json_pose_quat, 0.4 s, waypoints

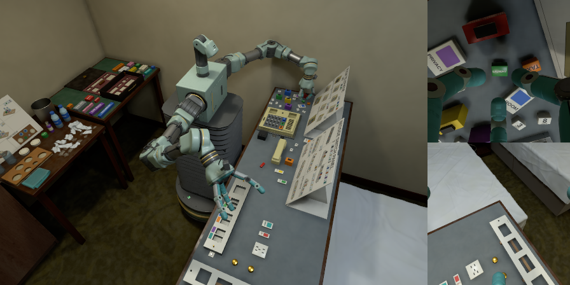R 484 -683 437, 76 -43 -49, -64 -63 -44, 142, tips 0 -82 147, 71 41 147, -71 41 147. L 510 477 44, 0 0 -100, 100 8 0, 32, tips 0 24 147, 21 -12 147, -21 -12 146. Base. Camera 641 -1115 1182, -33 62 -71, 91 41 -6
{"right": {"position": [0.484, -0.683, 0.437], "rotation": [0.001, -0.747, 0.431, -0.507], "gripper": 0.142, "thumb": [0.000, -0.082, 0.147], "index": [0.071, 0.041, 0.147], "middle": [-0.071, 0.041, 0.147]}, "left": {"position": [0.510, 0.477, 0.044], "rotation": [0.001, -0.678, -0.735, -0.001], "gripper": 0.032, "thumb": [0.000, 0.024, 0.147], "index": [0.021, -0.012, 0.147], "middle": [-0.021, -0.012, 0.146]}, "base": [0.000, 0.000, 0.000]}

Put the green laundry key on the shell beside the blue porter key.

{"left": {"position": [0.511, 0.475, 0.014], "rotation": [0.001, -0.675, -0.738, -0.002], "index": [0.021, -0.012, 0.146]}}
